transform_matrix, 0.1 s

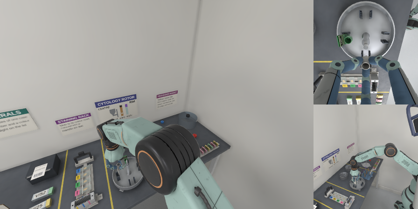R 469 371 126, 1 -1 -100, -99 13 -1, 14, tips 0 -15 146, 13 8 146, -13 8 146. Base. Head -5 30. Camera 64 202 720, 87 -8 -49, -9 -100 0
matrix: -0.126 -0.992 0.005 0.469 -0.992 0.126 -0.007 0.371 0.006 -0.006 -1.000 0.126; gripper: 0.014; thumb: 0.000 -0.015 0.146; index: 0.013 0.008 0.146; middle: -0.013 0.008 0.146
base: 0.000 0.000 0.000
head: -0.088 0.517

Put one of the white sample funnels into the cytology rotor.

matrix: -0.128 -0.992 0.007 0.469 -0.992 0.128 -0.005 0.371 0.005 -0.007 -1.000 0.127; gripper: 0.000; thumb: 0.000 -0.003 0.141; index: -0.001 -0.002 0.137; middle: 0.002 0.000 0.138
